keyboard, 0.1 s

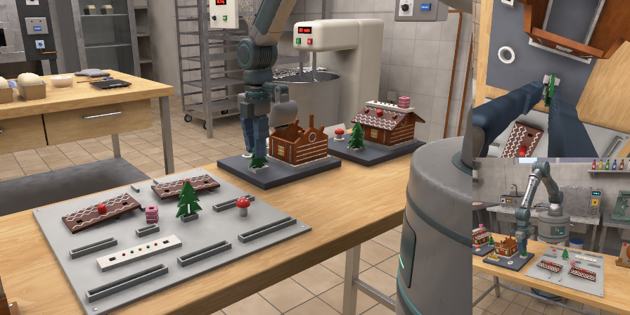R 49 344 1036, 1 100 0, 57 -1 -82, 15. Base. Camera 1236, -1 33 95, 100 3 0

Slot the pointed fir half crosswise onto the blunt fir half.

> r14 s1
